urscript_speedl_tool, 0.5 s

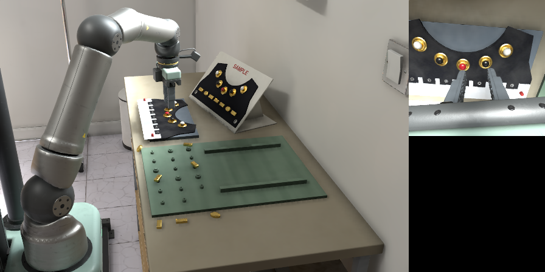R -109 594 1401, 0 100 0, 35 0 -94, 34. Camera 671, 0 45 89, 100 0 0

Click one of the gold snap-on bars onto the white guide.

speedl(in_tool([-0.004, 0.224, -0.016, 0.00, 0.00, -1.43]), a=5)
rq_move(176)
